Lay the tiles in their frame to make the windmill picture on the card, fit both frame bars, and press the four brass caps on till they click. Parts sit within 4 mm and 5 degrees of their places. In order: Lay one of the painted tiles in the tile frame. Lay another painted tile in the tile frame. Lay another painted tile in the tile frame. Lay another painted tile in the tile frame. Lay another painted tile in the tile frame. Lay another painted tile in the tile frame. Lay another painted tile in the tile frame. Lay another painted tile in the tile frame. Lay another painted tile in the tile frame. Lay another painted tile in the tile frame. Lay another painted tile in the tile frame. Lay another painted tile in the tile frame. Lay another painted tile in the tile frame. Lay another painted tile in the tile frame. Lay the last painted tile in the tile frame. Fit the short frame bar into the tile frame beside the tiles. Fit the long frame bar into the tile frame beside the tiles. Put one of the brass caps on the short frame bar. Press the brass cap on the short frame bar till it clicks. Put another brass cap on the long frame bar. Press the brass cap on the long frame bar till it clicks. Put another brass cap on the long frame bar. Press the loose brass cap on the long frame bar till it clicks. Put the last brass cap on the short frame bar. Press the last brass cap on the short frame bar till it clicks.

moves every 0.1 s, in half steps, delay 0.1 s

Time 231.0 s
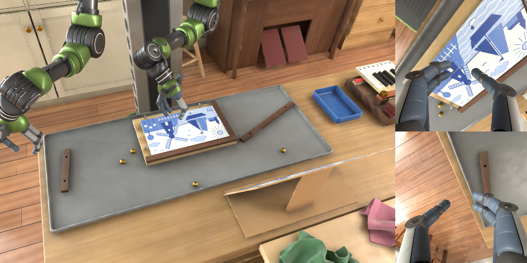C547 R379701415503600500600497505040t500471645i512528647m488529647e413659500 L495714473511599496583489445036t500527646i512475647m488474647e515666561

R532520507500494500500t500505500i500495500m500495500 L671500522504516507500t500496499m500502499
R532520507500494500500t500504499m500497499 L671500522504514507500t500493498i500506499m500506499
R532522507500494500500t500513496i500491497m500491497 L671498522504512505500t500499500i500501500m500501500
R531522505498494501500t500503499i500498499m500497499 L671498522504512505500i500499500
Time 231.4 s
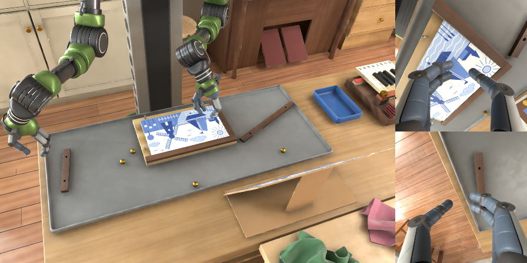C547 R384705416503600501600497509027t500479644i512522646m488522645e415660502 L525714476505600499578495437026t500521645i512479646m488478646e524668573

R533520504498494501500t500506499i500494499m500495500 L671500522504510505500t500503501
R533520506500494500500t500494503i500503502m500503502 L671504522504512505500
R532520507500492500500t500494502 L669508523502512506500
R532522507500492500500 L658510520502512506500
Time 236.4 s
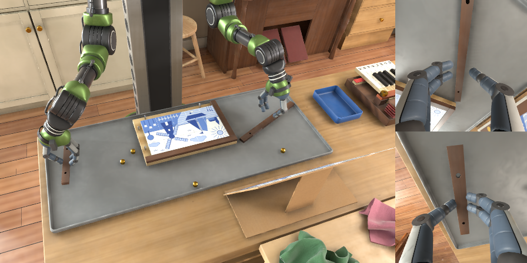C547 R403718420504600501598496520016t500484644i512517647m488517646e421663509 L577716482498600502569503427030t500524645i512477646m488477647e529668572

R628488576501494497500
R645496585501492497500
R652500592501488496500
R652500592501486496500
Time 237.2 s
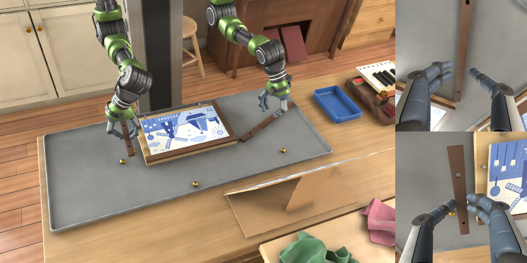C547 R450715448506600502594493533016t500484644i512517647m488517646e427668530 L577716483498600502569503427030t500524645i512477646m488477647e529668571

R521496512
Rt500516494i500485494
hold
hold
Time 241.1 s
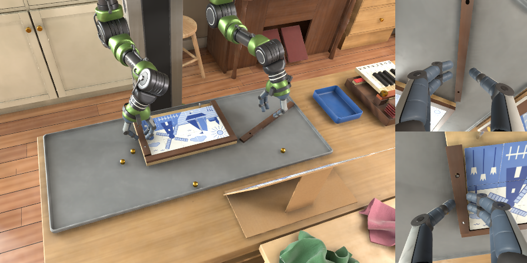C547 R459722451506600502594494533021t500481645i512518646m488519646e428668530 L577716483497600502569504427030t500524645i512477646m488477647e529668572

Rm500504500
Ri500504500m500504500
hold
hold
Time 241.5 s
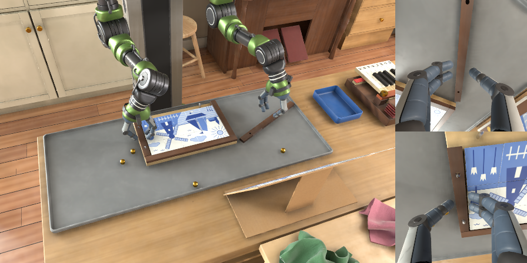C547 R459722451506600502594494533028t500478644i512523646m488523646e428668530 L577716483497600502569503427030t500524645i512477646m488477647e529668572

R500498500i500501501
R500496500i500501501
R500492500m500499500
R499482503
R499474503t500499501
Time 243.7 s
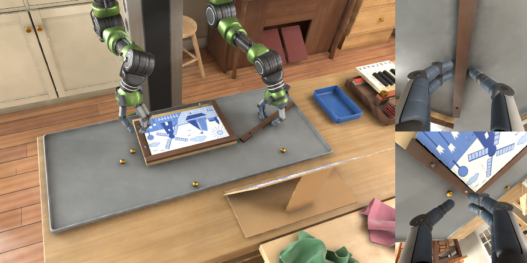C547 R457709447521589459587464466026t500478646i512521646m488521647e422668540 L579728484497600503569504427030t500524645i512477646m488477647e529668572

R484490482501606439500 L499502503t500495500i500505500m500505500
R485494480508604441500 Lt500495500i500505500m500505500
R486498477519604441500 L499500503t500499500i500501500m500501500
R488502476528604445500 Lt500492497i500506498m500507498
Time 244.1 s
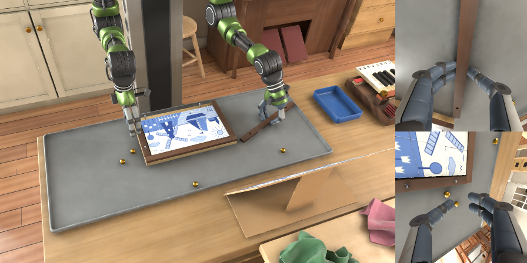C547 R454708442521582446521442421026t500478646i512521646m488521647e422668540 L578728484498600502569503427019t500520646i512483647m488483647e529668572

R486506477538604448500 Lt500485494i500511496m500512496
R486508477543606452500 Lt500481492i500515494m500515494
R486510477547608457500
R488512476549610463500 L499496503i500515494m500515493
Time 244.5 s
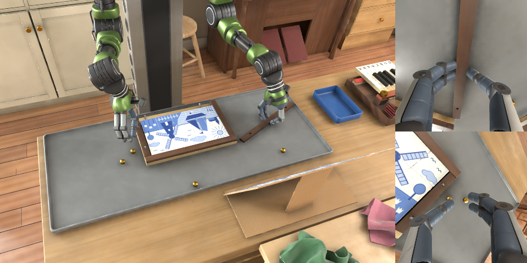C547 R452709438513589456451467419026t500478646i512521646m488521647e423668533 L578728484497600502569504427016t500518645i512484646m488484647e529668573

R488514476549612469500 L500492500m500515494
R488518475551616477500 L500488500
R488520475552618485500 L500486500
R488520476548620491500 L501486502
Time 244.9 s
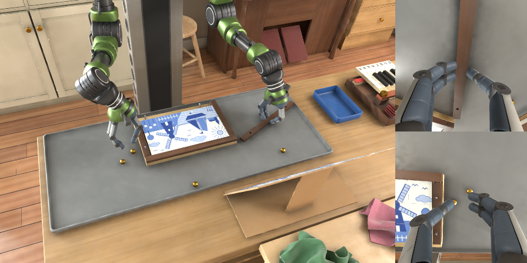C547 R449713434504598480405498468026t500478646i512521646m488521647e423667525 L578727484498600502569503427016t500518645i512484646m488485646e529668572

R488516476539620498500 L499484503
R489512478528620502500 L499476503
R489508480518618503500 L497468503
R492504482509604503500 L484460503
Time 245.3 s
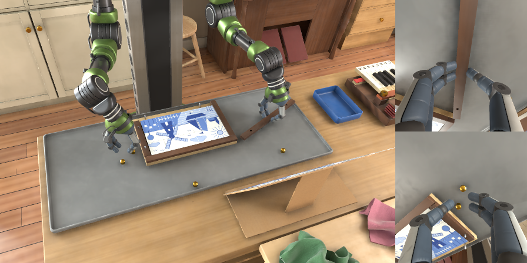C547 R447716430498600501408498540026t500478646i512521646m488521647e424667522 L578723484498600502569503427016t500518645i512484646m488485646e529668573

R493502485503588503500 L462460506502502499500
R494500489499560504500 L423466508502506499500
R496500495499534503500 L384474512502510499500
R497500499499516503500 L349484515501514502500
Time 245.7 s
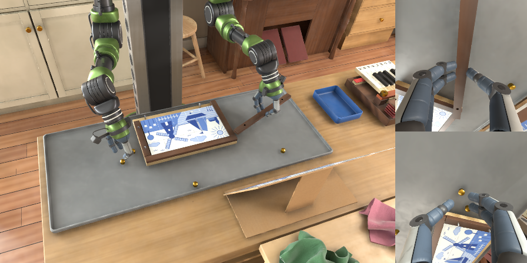C547 R446716427497600504433495574026t500478646i512521646m488521647e424667524 L566717485498600503566504425016t500518645i512485646m488485646e526668577

L329492517501516502500
L319498519501520502500
R499498503 L317500519501524502500
L315502520501526504500
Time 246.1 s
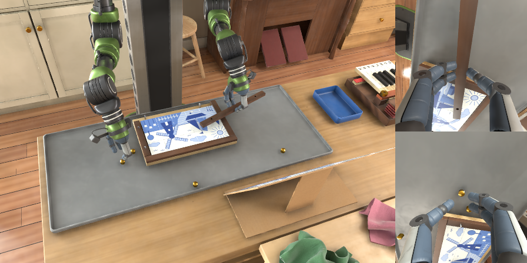C547 R446716427497600504436495576026t500478646i512521646m488521647e424667524 L539716488499600504559504419016t500518645i512485646m488485646e525668585

L315502520501526504500
L315502520503526503500
L321500520504526505500
L339494516502522506500
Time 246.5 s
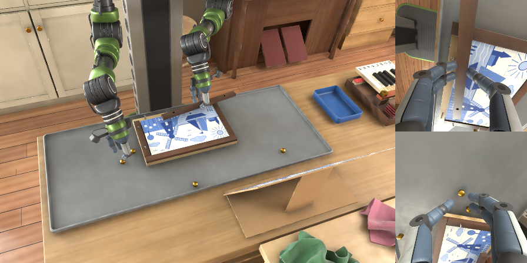C547 R446716427497600503435495576026t500478646i512521646m488521647e424667524 L503717491499600505543505410016t500518645i512485646m488485646e528668584

L366492514501518504500
L407492511501512504500
L446494507
L476496504
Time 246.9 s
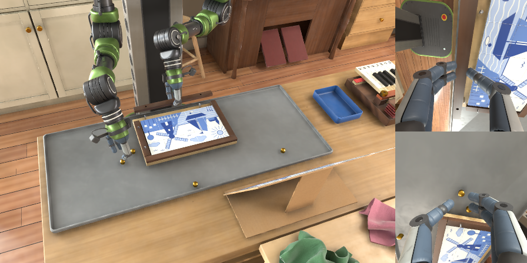C547 R445716427497600503435495576026t500478646i512521646m488521647e424667524 L484715493498600506535506407016t500518645i512485646m488485646e525668579

L492498502501502502500
hold
hold
hold
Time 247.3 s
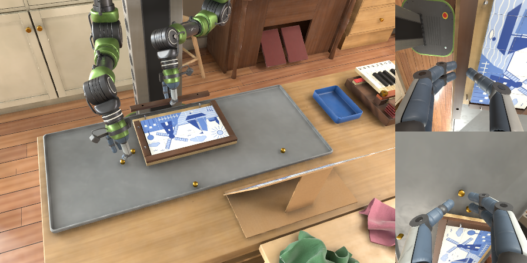C547 R445716427497600503435495576026t500478646i512521646m488521647e424667524 L483715493498600506534507406016t500518645i512485646m488485646e525668578

hold
L505500490
L510502480
L512508473
L512512473
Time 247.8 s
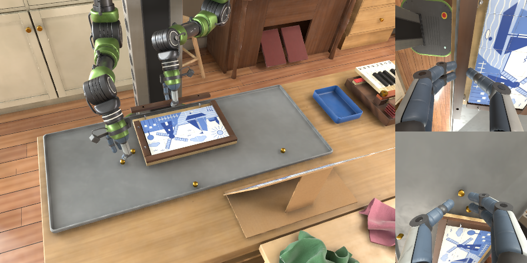C547 R445716427497600503435495576026t500478646i512521646m488521647e424667524 L484716490498600506534507406016t500518645i512485646m488485646e524668577

L508512480497500499500
L505510490
L503508497
L502508499
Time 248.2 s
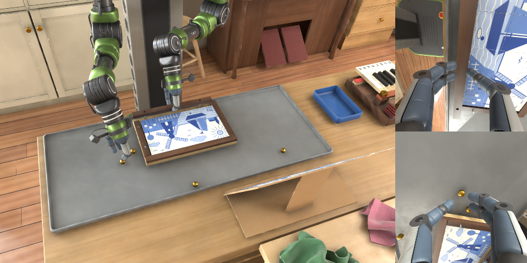C547 R445716427497600503435495576026t500478646i512521646m488521647e424667524 L485718487498600506534506406016t500518645i512485646m488485646e523668575

L501508502
L501508502
L501508502
L501506502
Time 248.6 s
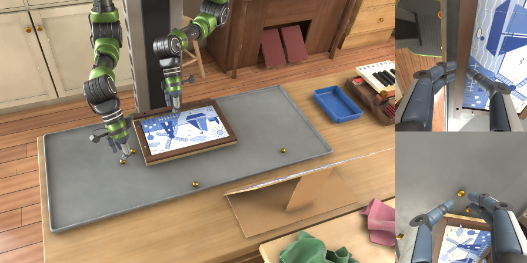C547 R445716427497600503435495576026t500478646i512521646m488521647e424667524 L485720487498600506534506406016t500518645i512484646m488485646e523668575

L501504502
hold
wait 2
L501502502
L501504502502500499500
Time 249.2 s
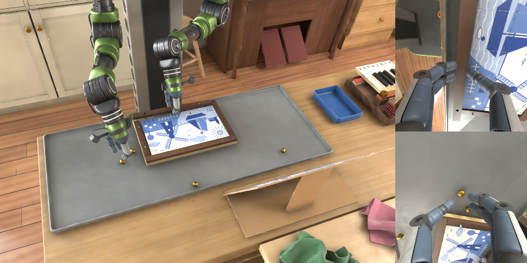C547 R445716427497600503435495576026t500478646i512521646m488521647e424667524 L485721487498600505534506406016t500518645i512484646m488485646e523668576

L501506502
hold
L501504502
Lt500487495i500512496m500512496
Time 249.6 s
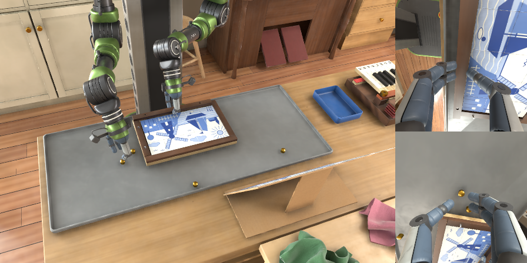C547 R445716427497600503435495576026t500478646i512521646m488521647e424667524 L485722487498600506534507406016t500518645i512485646m488485646e523668575

Lt500496499i500504499m500504499
Lt500501500i500499500m500499500
Lt500502500i500498500m500498500
Lt500504500i500497499m500498499
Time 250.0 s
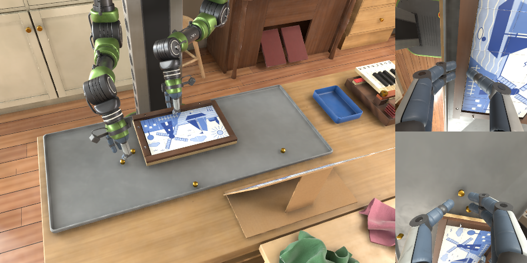C547 R445716427497600503435495576026t500478646i512521646m488521647e424667524 L485722487498600506534506406019t500518645i512482647m488482647e523668575

Lt500505500i500497499m500497499
hold
Lt500505501i500498500
hold
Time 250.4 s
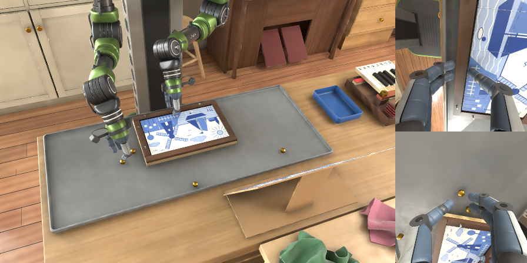C547 R445716427497600503435495576026t500478646i512521646m488521647e424667524 L485722487498600506534506406026t500522644i512479646m488479646e523668575

Lt500504501
L501498502t500504501
L501496502t500504501
L501494502
L501486502
L499478503t500498500i500499500m500498500
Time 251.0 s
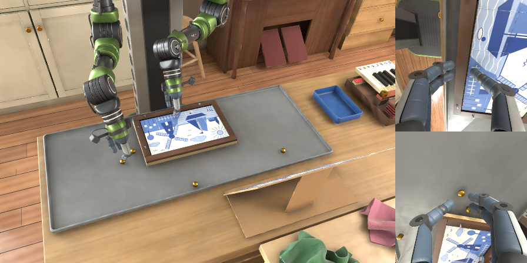C547 R445716427497600503435495576026t500478646i512521646m488521647e424667524 L485721487498600506534507406030t500526645i512479646m488479646e523668575

L499468503
L501466502i500498500
L500474500
hold
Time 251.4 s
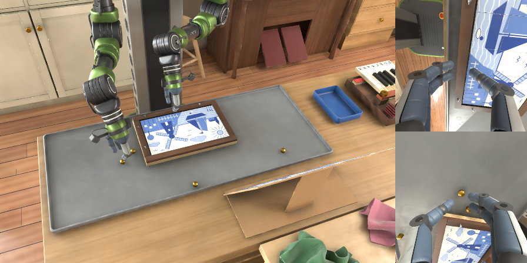C547 R445716427497600503435495576026t500478646i512521646m488521647e424667524 L485716487498600506534506406029t500524645i512477646m488477646e523668575

hold
L501498502
hold
R501502502 Lt500498500i500502500m500502500
R501522504 L506500500500498500500t500497499
R501544504502500499500 L518500496t500499500
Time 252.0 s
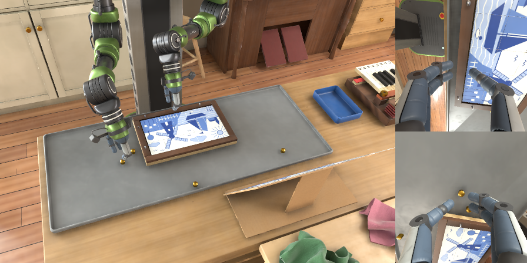C547 R445717427497600503435495576026t500478646i512521646m488521647e424667524 L485715487498600506534507406028t500523645i512478646m488478646e523668575

R501554504 L546500485498492501500t500496499i500502500m500502500
R501550502 L577500471498488501500t500500501i500500501m500500501
R501538502 L610500458500482500500t500498500i500502500m500502500
R503526501t500505500i500496501m500495500 L633500451500478500500t500502501i500500501m500499500
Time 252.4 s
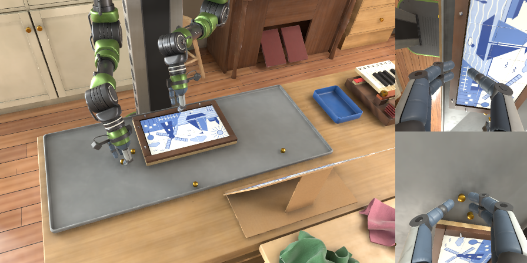C547 R446725427497600505435495576026t500478646i512521646m488521647e424667524 L492715485498600506538506408024t500520645i512479646m488480646e524668575

R501514502t500506500i500490501m500494500 L648500444499476498500
Ri500495500m500494500 L652500443499478498500i500499500m500499500
Rt500505500i500494500m500494500 L654500442497480497500
Rt500503499i500496499m500497499 L654502442497480499500
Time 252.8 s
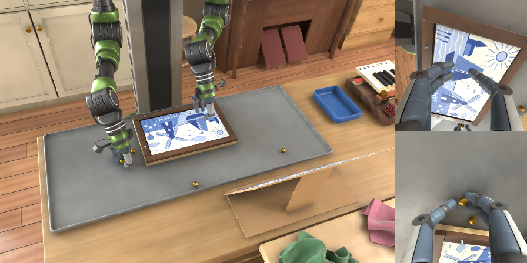C547 R446728427497600504435496576016t500483646i512515647m488516647e424667524 L520716473496600506552507415026t500522646i512479647m488479646e525668569

Rt500510496i500491497m500493497 L654502442497482499500
Rt500515494i500487495m500489496 L654500442499486498500
R499494504i500490496 L654500442499488496500
R499480504t500510496m500491497 L654498442499490496500
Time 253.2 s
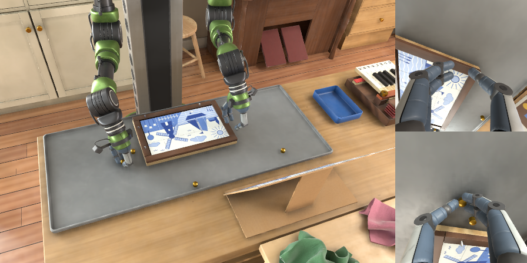C547 R446728427497600504435495576005t500488644i512509646m488511646e424667524 L548716462496600505560507420026t500522646i512479647m488479646e529666557

R501454502 L654498442497492499500
R501436504t500508497i500493497m500492497 L650498443497494499500
R511438509t500507497m500493497 L633498449497496499500
R523456518t500506498i500494498 L610498458
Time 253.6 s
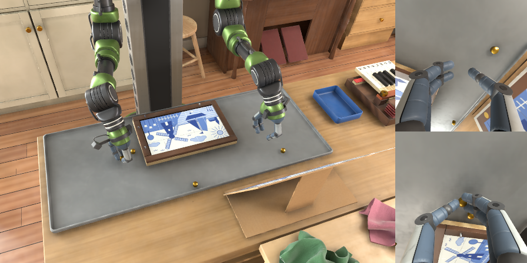C547 R446721427497600504435495576005t500489644i512509646m488511646e424667525 L575717452496600505564506424026t500522646i512479647m488479646e539660543

R549480535m500494497 L575498472497498499500
R574496552t500506498 L543498484
R587498562i500494498m500495498 L517498494
R585490561t500506498
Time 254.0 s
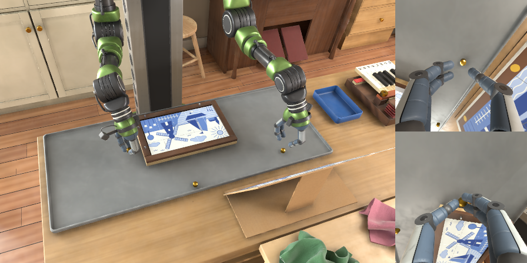C547 R456717434497600504435495576005t500488644i512510646m488511646e425668530 L588717447496600504565506424026t500522646i512479647m488479646e544656537

R563486547i500495498 L501498502
R539486529
R517492513
hold
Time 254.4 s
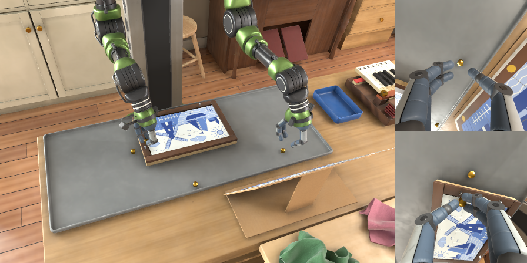C547 R466715441497600504435495576006t500488644i512510646m488511646e425668533 L588716447496600504565505424026t500522646i512479647m488479646e544656537

R501498502t500505498
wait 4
L498498501
hold
hold
hold
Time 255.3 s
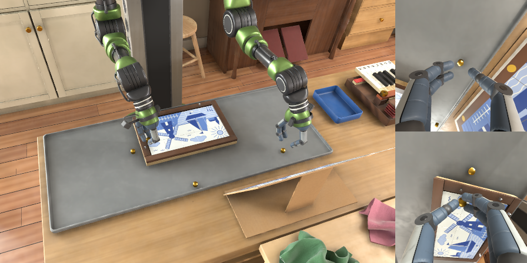C547 R467715441497600504435495576006t500488644i512510646m488511646e425668532 L588716446496600504565505424026t500522646i512479647m488479646e544656537

R492504494
R484508488498500501500
R481512487
R484512490
R492512494
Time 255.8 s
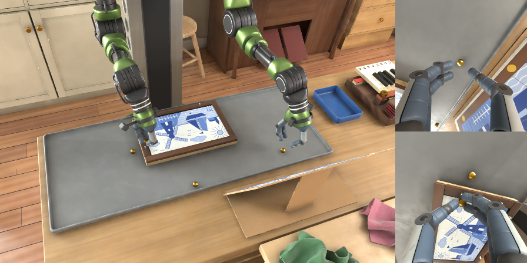C547 R464717439497600504435495576006t500488644i512510646m488511646e425668532 L588716446496600504565505424026t500522646i512479647m488479646e544656537

R496510499
R498506501
R499504503
R501504502
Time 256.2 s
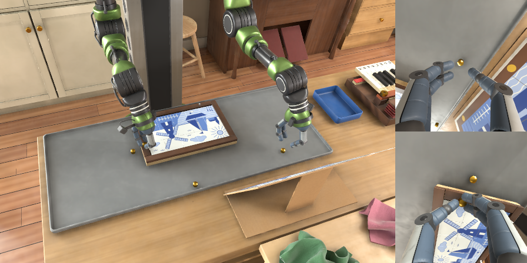C547 R464718439497600504435495576006t500488644i512510646m488511646e425668532 L588716446496600504565505424026t500522646i512479647m488479646e544656537

R501506502
R499506503
R498506501
R499506503
